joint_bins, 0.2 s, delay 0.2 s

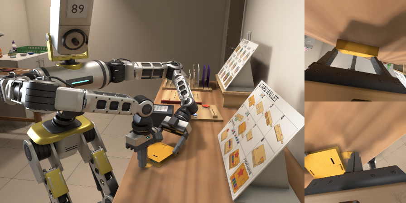R joints 100 6 -107 83 -78 76 -111, 444 26 26, 0 0 -100, 8 -100 0, 0. L joints 86 67 -106 105 -38 44 -81, 419 162 29, 7 -82 -57, 100 8 1, 99. Torso joints 282. Base. Camera 990 -481 505, -67 67 -32, 71 71 1

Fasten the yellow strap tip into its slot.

127 125 128 124 129 129 127 24 128 128 128 128 128 128 128 218 128 128 128 128
